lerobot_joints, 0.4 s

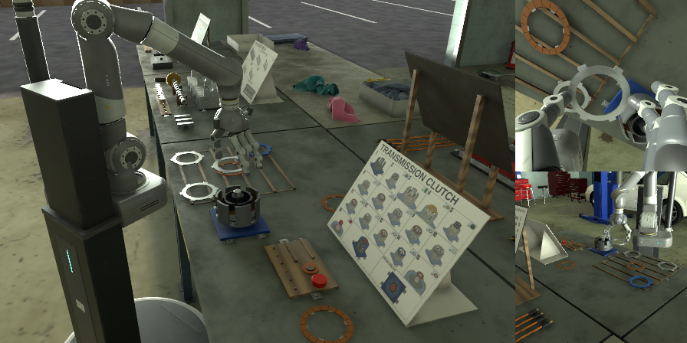R joints 6 -9 -26 131 -23 67 46, 340 -194 992, 1 -1 -100, -7 -100 1, 100, tips 0 -64 176, 30 94 176, 0 60 178, -30 95 176. Torso joints 672. Base. Camera -611 -1086 1601, 69 57 -45, 64 -77 0
{"j1.pos": 6.5, "j2.pos": -9.1, "j3.pos": -25.7, "j4.pos": 130.6, "j5.pos": -23.5, "j6.pos": 67.0, "j7.pos": 46.4, "grip.pos": 66, "thumb_x.pos": 0.0, "thumb_y.pos": -64.2, "thumb_z.pos": 176.3, "index_x.pos": 30.3, "index_y.pos": 93.9, "index_z.pos": 175.9, "middle_x.pos": 0.0, "middle_y.pos": 59.6, "middle_z.pos": 178.3, "ring_x.pos": -30.3, "ring_y.pos": 94.9, "ring_z.pos": 176.4, "t1.pos": 671.5, "forward.pos": 0.0, "left.pos": 0.0, "turn_left.pos": 0.0}

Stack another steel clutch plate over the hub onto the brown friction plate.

{"j1.pos": 12.9, "j2.pos": -10.3, "j3.pos": -34.5, "j4.pos": 128.4, "j5.pos": -27.1, "j6.pos": 70.2, "j7.pos": 31.4, "grip.pos": 56, "thumb_x.pos": 0.0, "thumb_y.pos": -54.4, "thumb_z.pos": 176.6, "index_x.pos": 30.3, "index_y.pos": 94.0, "index_z.pos": 175.8, "middle_x.pos": 0.0, "middle_y.pos": 45.9, "middle_z.pos": 178.0, "ring_x.pos": -30.3, "ring_y.pos": 95.3, "ring_z.pos": 176.4, "t1.pos": 671.6, "forward.pos": 0.1, "left.pos": 0.0, "turn_left.pos": 0.0}
